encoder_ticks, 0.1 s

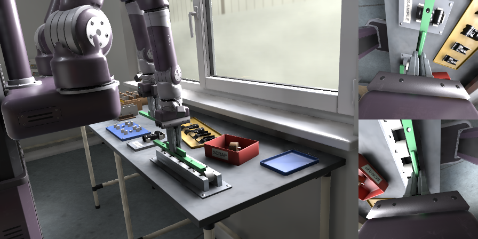R joints -29 24 59 89 0 9 -61, 319 -43 94, -1 -1 -100, -100 -1 1, 7. L joints 2 29 32 110 -1 9 -91, 368 203 146, 0 0 -100, 100 1 0, 7. Torso joints 775. Base. Camera -75 -867 434, 44 86 -27, 87 -47 -10
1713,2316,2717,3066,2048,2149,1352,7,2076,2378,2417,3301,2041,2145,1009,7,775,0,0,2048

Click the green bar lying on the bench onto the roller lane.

1714,2328,2721,3054,2036,2139,1363,0,2076,2376,2417,3303,2041,2144,1008,0,775,0,0,2048
